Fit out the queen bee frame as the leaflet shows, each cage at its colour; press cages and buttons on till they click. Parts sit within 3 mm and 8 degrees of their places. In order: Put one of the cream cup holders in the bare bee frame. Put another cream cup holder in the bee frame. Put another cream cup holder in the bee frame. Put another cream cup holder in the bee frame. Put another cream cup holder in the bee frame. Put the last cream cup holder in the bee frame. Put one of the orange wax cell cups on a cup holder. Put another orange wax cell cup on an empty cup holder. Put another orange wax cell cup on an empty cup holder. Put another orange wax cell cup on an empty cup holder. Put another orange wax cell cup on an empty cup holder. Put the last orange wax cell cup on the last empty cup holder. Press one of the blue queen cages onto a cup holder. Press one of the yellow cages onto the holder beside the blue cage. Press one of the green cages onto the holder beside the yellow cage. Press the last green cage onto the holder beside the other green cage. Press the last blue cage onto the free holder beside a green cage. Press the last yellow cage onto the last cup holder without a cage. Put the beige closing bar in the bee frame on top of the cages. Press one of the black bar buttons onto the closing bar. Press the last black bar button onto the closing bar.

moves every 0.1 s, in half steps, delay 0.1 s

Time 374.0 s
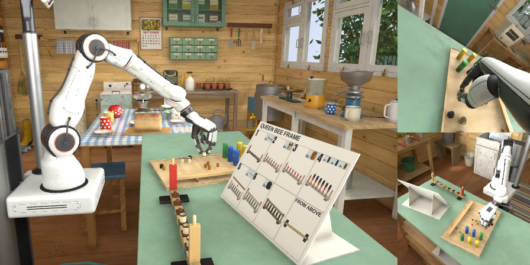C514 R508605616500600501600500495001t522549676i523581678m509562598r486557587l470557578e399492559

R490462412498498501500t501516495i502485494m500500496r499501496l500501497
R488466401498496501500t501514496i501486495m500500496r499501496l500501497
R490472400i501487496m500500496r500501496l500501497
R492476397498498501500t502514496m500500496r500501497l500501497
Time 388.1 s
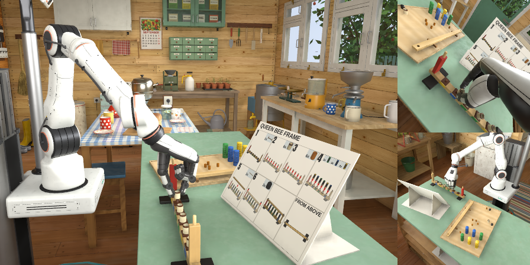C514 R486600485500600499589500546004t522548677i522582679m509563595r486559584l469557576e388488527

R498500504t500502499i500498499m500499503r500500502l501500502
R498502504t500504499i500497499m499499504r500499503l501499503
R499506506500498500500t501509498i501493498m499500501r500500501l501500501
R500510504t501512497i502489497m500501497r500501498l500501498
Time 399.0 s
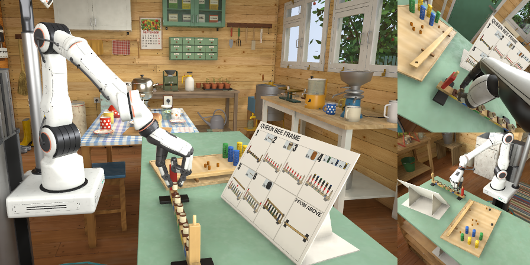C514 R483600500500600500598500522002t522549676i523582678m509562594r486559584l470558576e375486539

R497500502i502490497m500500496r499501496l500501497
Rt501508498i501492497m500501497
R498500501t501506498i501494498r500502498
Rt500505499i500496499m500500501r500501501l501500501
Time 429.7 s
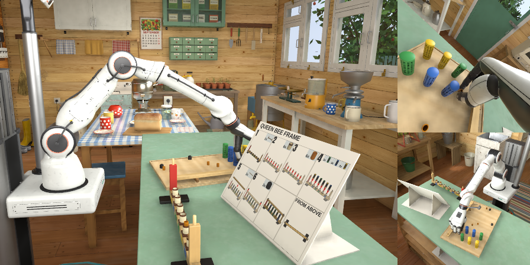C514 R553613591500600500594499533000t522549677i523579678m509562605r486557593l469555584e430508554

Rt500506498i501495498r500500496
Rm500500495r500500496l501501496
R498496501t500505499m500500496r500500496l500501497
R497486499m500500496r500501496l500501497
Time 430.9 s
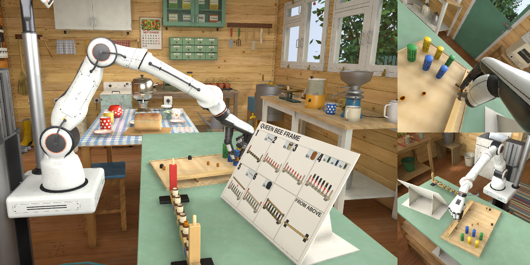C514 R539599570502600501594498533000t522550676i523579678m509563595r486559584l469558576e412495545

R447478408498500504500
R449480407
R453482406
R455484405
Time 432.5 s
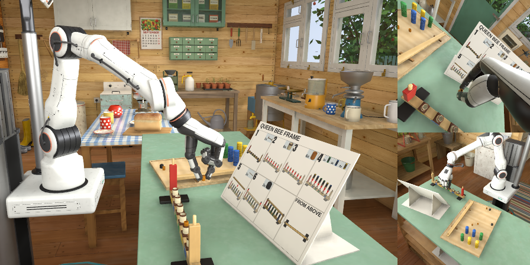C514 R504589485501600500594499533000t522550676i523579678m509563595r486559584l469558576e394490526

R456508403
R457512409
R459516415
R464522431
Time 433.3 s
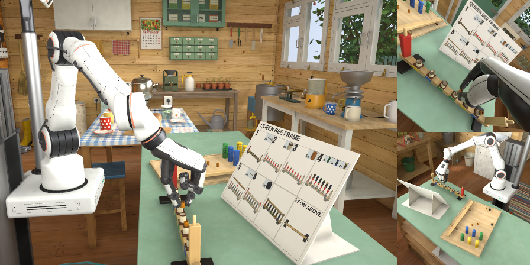C514 R492596456500600501594500534000t522550676i523579678m509563595r486559584l469558576e397494513

R498506501
hold
hold
R497498502
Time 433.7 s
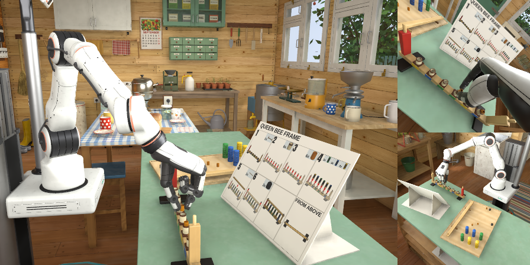C514 R492597456500600500594500534000t522550676i523579678m509563595r486559584l469558576e398494512

hold
R498500501
R498504501
R500510500
R498512501497500499500
R499512503
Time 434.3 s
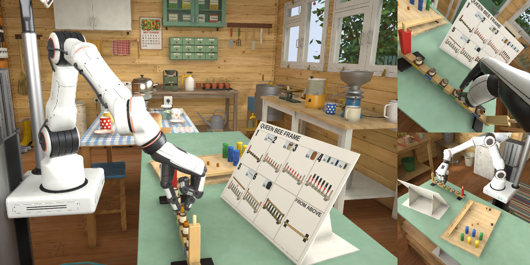C514 R492599456500600500594500534000t522550676i523579678m509563595r486559584l469558576e398495512

R498508504
R497508502
hold
R498500501
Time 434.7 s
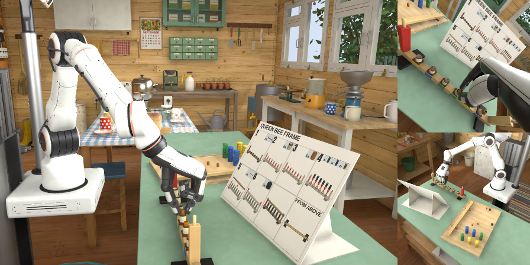C514 R492601456500600499594500534000t522550676i523579678m509563595r486559584l469558576e398495512

hold
hold
hold
Ri500497500
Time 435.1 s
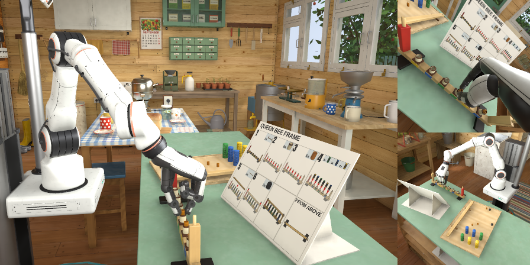C514 R492601456500600499594500534000t522550676i523579678m509563595r486559584l469558576e398495512

Rt500501500i500499500
Rt500499500i500500499
Rt500498500i500501499
Rt500498500i500502500
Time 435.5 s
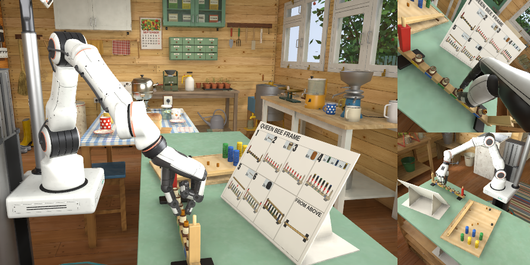C514 R492601456500600499594500534001t522549677i523580678m509562595r486559584l469558576e398495512

R497496502t500498500i500503500
R498484504t500495500i499507500m500500502r500500502l500499501
R498470508i499507500m500498505r500498504l500499502
R502462529500502500500m500499507r500499507l500500504
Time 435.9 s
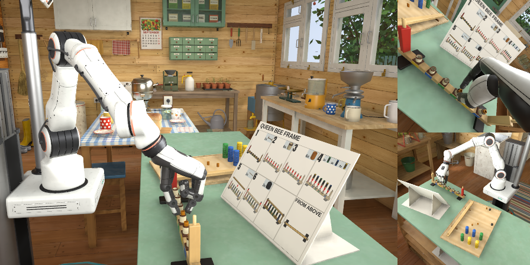C514 R492599456500600499594500534007t522545677i523585678m509562596r486559585l469557577e397494513

R507462552500506500500i499503500m500500507r500499506l500500504
R509466579500508500500m500500503r500500503l500500504
R511472597500510500500m500500503r500500503
R513478607500512500500l500500502
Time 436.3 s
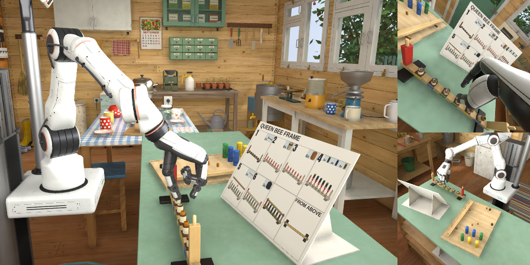C514 R494591469500600499596500530010t522544676i522589678m509561603r486557592l469557581e391489524

R514484609502512499500
R515490611502510499500m499501501l501499501
R514492609500510500500l501499501
R512494610500512500500l501499501
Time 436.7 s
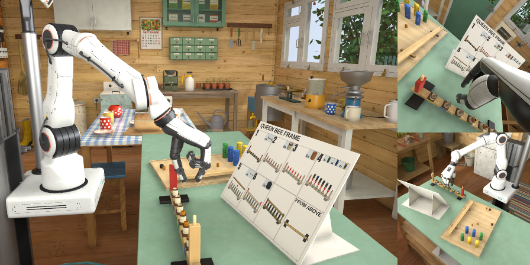C514 R497589493499600499598501521011t522544676i522589678m509561605r486557594l469556583e382487535

R512496610501512497500l501499501
R512500610501510497500
R512502610502510499500
R513502612502510499500
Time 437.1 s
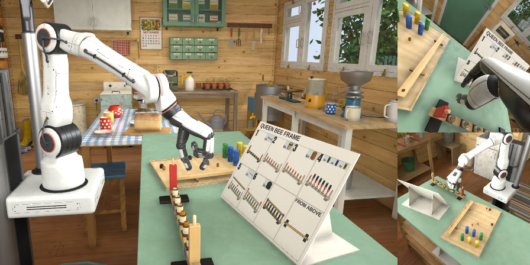C514 R500588516499600498599501512011t522544676i522590678m509562605r486557594l470555584e375486540

R512504610502512499500
R513506612503512498500
R512508610503510498500
R513508612502512499500
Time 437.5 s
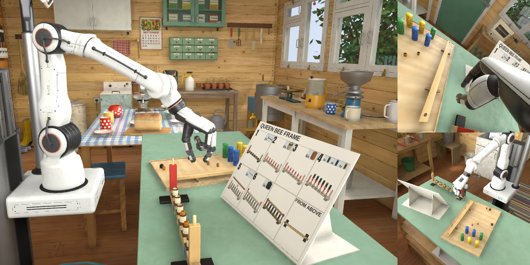C514 R503590540500600499600501504011t522544676i522590678m509562605r486557594l470555584e374486541

R514510614502512499500
R513514612502512499500
R511518609502510499500
R512518610502510499500
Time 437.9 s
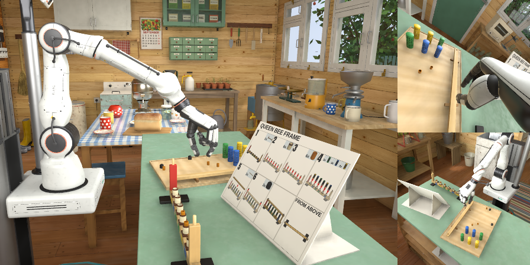C514 R506592564499600499600500495011t522544676i522590678m509562605r486557594l470555584e381486543

R512522610502512499500
R512526603503510498500
R511530597503510498500
R509534582502508499500
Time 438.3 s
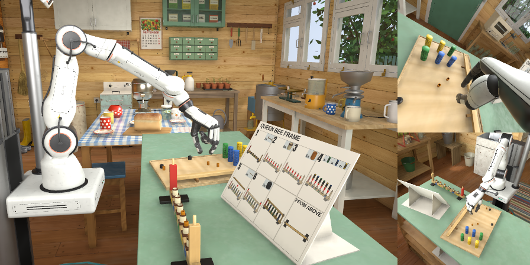C514 R509597587500600499599500486011t522544676i522590678m509562605r486557594l470555584e392488550

R505534561500506500500
R502530537
R501524521
R499516506502500499500
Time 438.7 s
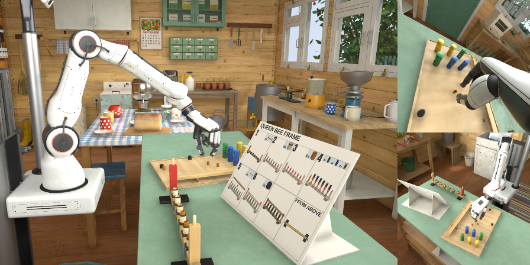C514 R511604599500600499598500482011t522544676i522589678m509562605r486557594l470555584e398491555

R498506501
hold
hold
R501514502
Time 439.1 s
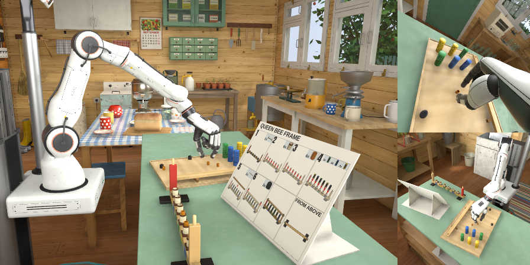C514 R511606599500600500598500482011t522544676i522590678m509562605r486557594l470555584e398491555

R504528502502500499500
R503532501
R500526500
R498520501
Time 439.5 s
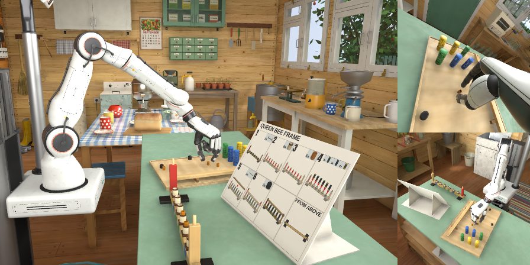C514 R512611599500600500598500482011t522544676i522590678m509562605r486557594l470555584e401492557

R498516501500500500500
hold
Rt500501500
Rt500505499i500497499m500500498r500500498l500501498
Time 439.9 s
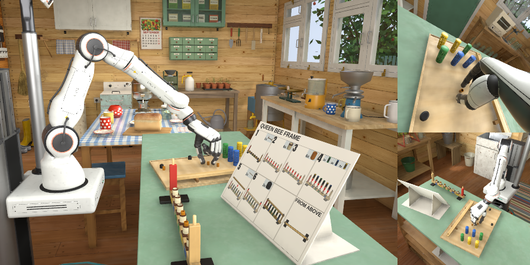C514 R512613599500600500598500482010t522544676i522589678m509562605r486557593l470555584e402492557

Rm500500495r500500496l500500496
Ri500497499r500500496l501500496
R498500501m500500495r500500496l501501496
R498498501m500500496r499500496l501501497
Rm500500496r499500496l500501497
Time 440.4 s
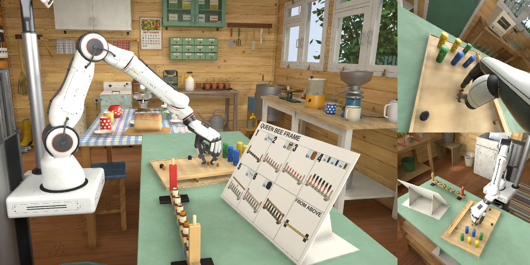C514 R512613599500600500598500482005t522548676i522585677m509562598r486557588l470557579e402492557

Rt500501500m500500496r500501497l500501498
Rt499499501i499503502m500500508r500500507l500499507
Rt500502501i500501502
Ri500498501m500500508
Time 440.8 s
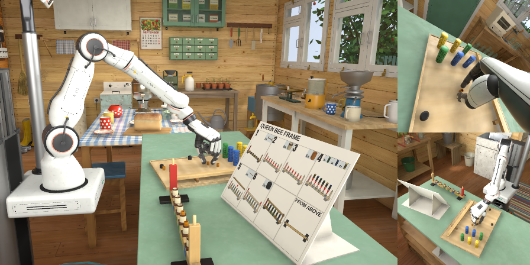C514 R512613599500600500598500482006t521548676i522587678m509562603r486557592l470556583e402492557

Rt500504500i501495500
R497500502500502500500t500505500i501494500
Ri501494500
Rt500504500i501494500
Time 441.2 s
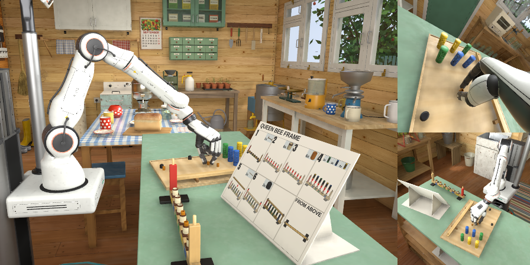C514 R512613599500600501598500481000t521552677i523583679m509562605r486557594l470556585e402492557

R498500501t500502499i500496498m500500499r500500499l500500499
R499488498t500505498i500495498m500500496r500500496l501500496
R499474494m500499495
R494462475t501508498i501494498m500500495r500500496l501501496
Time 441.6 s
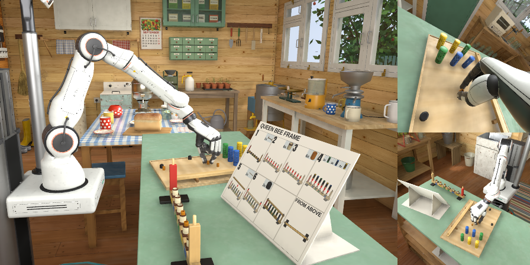C514 R512610598500600500598500481000t521552676i523581678m509562602r486557590l470556581e401492556

R490456454500498500500i501493498m500500495r500500496l501501496
R487456430
R485460412500498500500t501506499m500500496r500501497l500501497
R484464402498496501500
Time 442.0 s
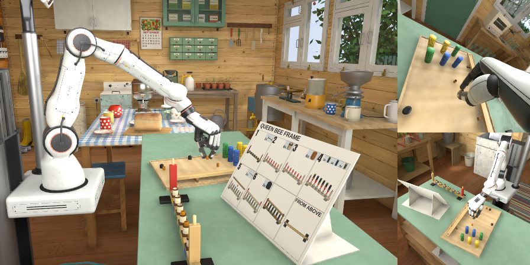C514 R510601584500600501599500483000t521553677i523581678m509562597r486557586l470557577e391488549

R483466397498496501500m500501497r499502498
R481472398
R480476397498498501500
R479478395497496499500
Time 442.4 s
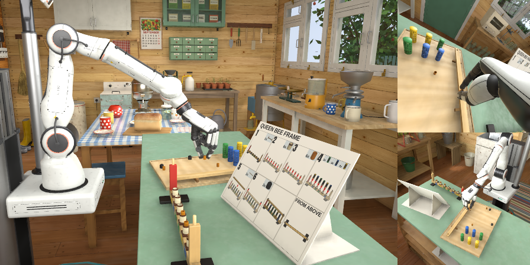C514 R507595560500600501599500486000t521552677i523580678m509563594r486559585l469558576e380486542

R480480397
R479482395498498501500
R478484396498496501500
R477488394
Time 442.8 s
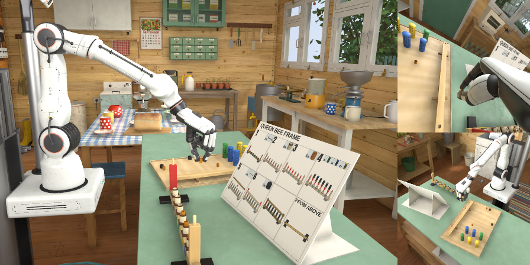C514 R503591537500600501599500488000t521552677i523580678m509563594r486559585l469558576e373486541

R477488394497498499500
R478490396497496502500
R475492395497496502500
R475496395
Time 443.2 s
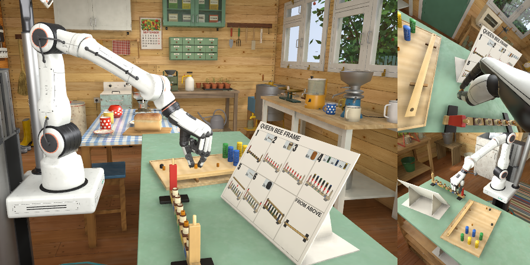C514 R498589514500600501600500491000t521552677i523580678m509563594r486559585l469558576e372486541

R474498394497496499500
R474500394t502507498i501495499r500501499
R472504395497496502500
R473512399
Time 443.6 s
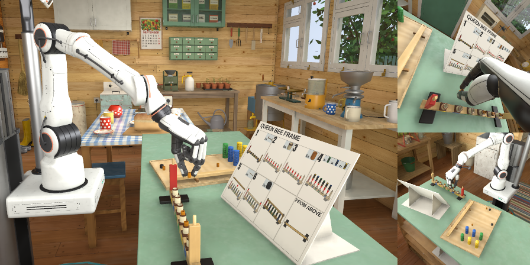C514 R493588491501600500600499494000t521553677i523581679m509563594r486559584l469558576e377486539

R474518405498498501500
R478524424498498501500
R482528441
R488528465
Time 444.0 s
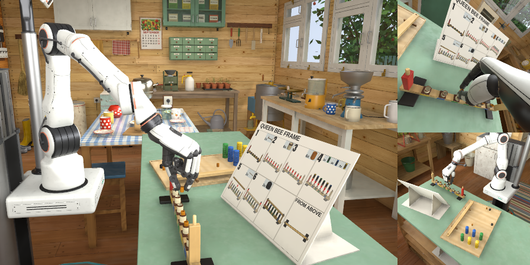C514 R489593473500600500600500495000t521553677i523581679m509563594r486559584l469558576e383487532

R493524485
R496516498
hold
hold
